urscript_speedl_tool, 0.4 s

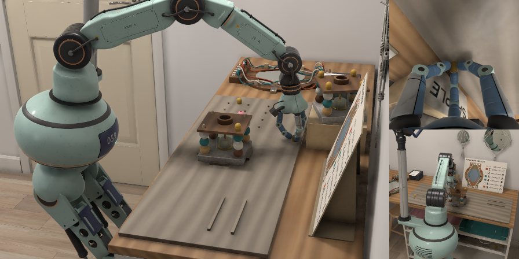R 294 828 1733, 10 99 -1, -23 4 97, 16, tips 0 -16 145, 13 7 145, -14 8 145. Base. Camera 1640, -1 42 91, 100 3 0

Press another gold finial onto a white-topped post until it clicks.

speedl(in_tool([0.000, 0.000, 0.000, 0.00, 0.00, 0.00]), a=5)
rq_move(255)
set_thumb([0.000, 0.037, -0.023])
set_index([-0.049, -0.028, -0.034])
set_middle([0.049, -0.030, -0.033])
set_base([0.000, 0.000, 0.000])
